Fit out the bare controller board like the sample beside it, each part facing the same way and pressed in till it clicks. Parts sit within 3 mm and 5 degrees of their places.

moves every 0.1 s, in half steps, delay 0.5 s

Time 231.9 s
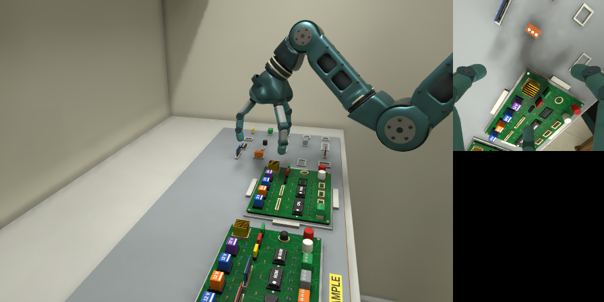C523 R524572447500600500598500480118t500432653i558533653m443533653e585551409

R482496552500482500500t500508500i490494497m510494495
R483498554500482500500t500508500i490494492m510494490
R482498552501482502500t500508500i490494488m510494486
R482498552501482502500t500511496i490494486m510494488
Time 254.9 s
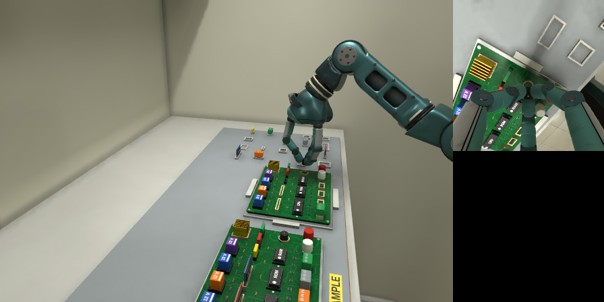C523 R546584435500600500597501474008t500487652i511506652m489506652e609553391

R499502498
hold
R499502498
R500502500
R500504500
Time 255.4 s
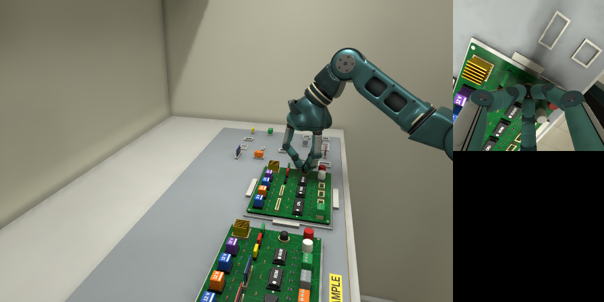C523 R546585435500600500597500474008t500487652i511506652m489506652e609553391

R500506500
hold
hold
Ri485491491m516490490
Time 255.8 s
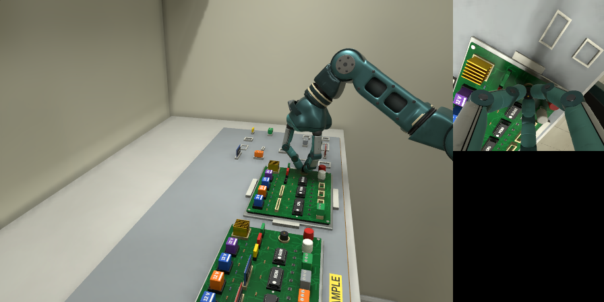C523 R546586435500600500597500474008t500487652i511506652m489506652e609553391

hold
hold
R502506499t500515491i481488487m519488486
R502512499t500516491i480488487m520487486
